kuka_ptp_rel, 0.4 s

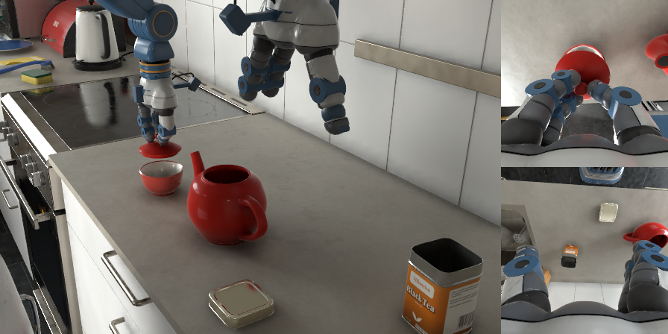R joints -21 20 -12 90 -16 75 -75, 466 -167 346, 0 0 -100, 0 100 0, 115, tips 0 -72 116, 15 70 117, -15 70 117. L joints 10 40 -12 84 -14 51 80, 520 357 130, 0 0 -100, 0 -100 0, 6, tips 0 15 115, 16 -14 117, -16 -13 116. Torso joints 296. Camera 107 -660 528, 48 78 -40, 85 -52 0

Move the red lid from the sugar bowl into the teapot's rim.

R: PTP_REL {A1 0.05, A2 -0.01, A3 -0.01, A4 0.00, A5 0.02, A6 -0.01, A7 -0.06}
L: PTP_REL {A1 -5.40, A2 -2.92, A3 -0.59, A4 1.13, A5 -0.59, A6 3.09, A7 4.25}
L: GRIP(0.0)
